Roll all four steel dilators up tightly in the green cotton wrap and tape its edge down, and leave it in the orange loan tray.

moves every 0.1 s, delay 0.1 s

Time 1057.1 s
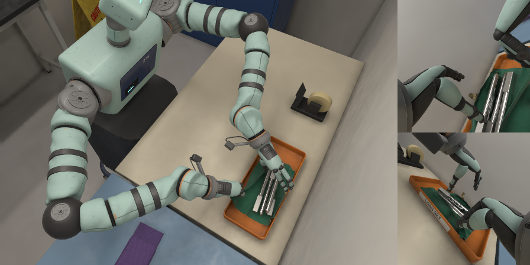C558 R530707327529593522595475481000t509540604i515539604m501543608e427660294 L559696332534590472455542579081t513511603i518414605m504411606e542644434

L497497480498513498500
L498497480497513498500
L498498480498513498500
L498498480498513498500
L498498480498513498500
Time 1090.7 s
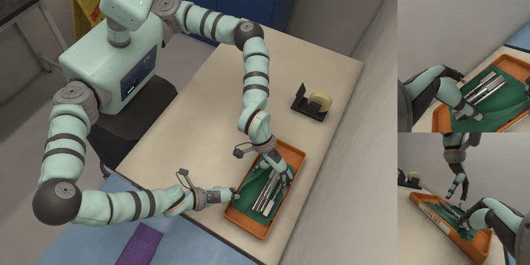C558 R528708326553577537585450481000t509541604i517537604m501543608e431641297 L554699332493599486414502552081t513510603i518411604m503411605e538646427

L490509484496500502500
L495513490497500502500
L500516496498500501500
L501515499
L500513501
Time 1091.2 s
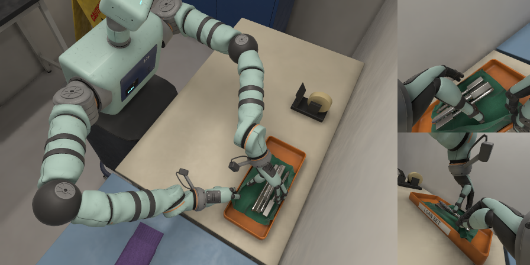C558 R528708326553577537585450481000t509541604i517537604m501543608e431641297 L551706325490598481414501552081t513511603i518411604m503411605e534652421

L499511502e497505497
L499509502e497505497
L499504502
hold
hold
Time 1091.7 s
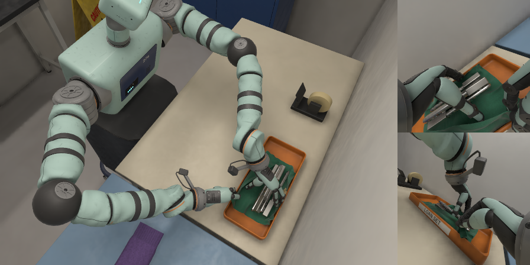C558 R528708326553577537585450481000t509541604i517537604m501543608e431641297 L551711325490598481414502552081t513511603i518411604m503411605e534655420

hold
R499498502
L499500502
L499504502501500501500
L499506502501500502500
L499505502501500502500
L499504501
